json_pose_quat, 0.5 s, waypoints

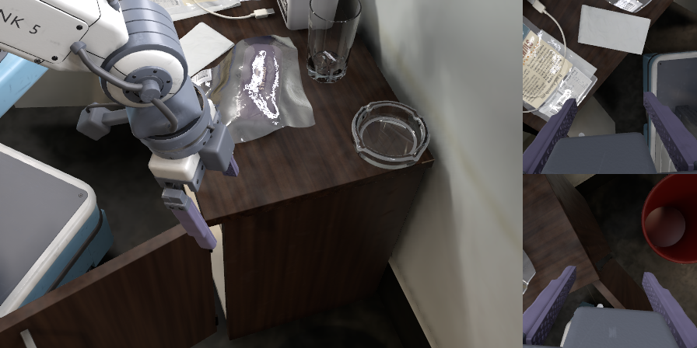R 641 166 542, 17 16 -97, 21 -97 -12, 80. L 358 440 609, 0 0 -100, 0 -100 0, 80. Camera 840 -158 1126, -24 53 -81, 89 45 3
{"right": {"position": [0.641, 0.166, 0.542], "rotation": [0.072, -0.988, -0.102, -0.091], "gripper": 0.080}, "left": {"position": [0.358, 0.440, 0.609], "rotation": [0.000, 1.000, 0.000, 0.000], "gripper": 0.080}}

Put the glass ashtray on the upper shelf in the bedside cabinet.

{"right": {"position": [0.703, 0.242, 0.532], "rotation": [0.152, -0.931, -0.232, -0.237], "gripper": 0.057}, "left": {"position": [0.358, 0.440, 0.610]}}
